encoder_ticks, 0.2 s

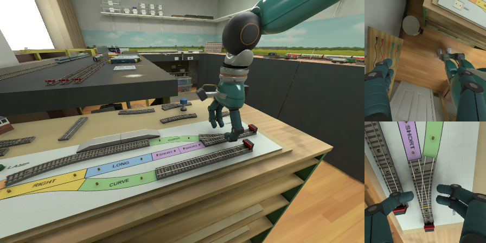R joints 67 94 -81 127 79 -61 82, 326 -360 38, 2 0 -100, 86 -51 2, 40, tips 0 -30 129, 12 28 131, -12 27 131. L joints 99 116 -60 127 123 -102 124, 272 377 342, 0 0 -100, -9 -100 0, 126, tips 0 75 145, 12 -74 147, -12 -74 147. Torso joints 473. Base. Head -43 30. Camera 174 -62 253, 64 -59 -49, -68 -73 0
2806,3123,1121,3496,2944,1351,2985,40,0,-30,129,12,28,131,-12,27,131,3173,3365,1366,3491,3442,888,3461,126,0,75,145,12,-74,147,-12,-74,147,473,0,0,2048,1558,2385

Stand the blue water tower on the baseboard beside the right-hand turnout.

2845,3133,1151,3465,3016,1307,2929,39,0,-29,129,12,27,130,-12,28,131,3173,3364,1365,3491,3442,888,3462,126,0,75,145,12,-74,147,-12,-74,147,473,0,0,2048,1560,2384
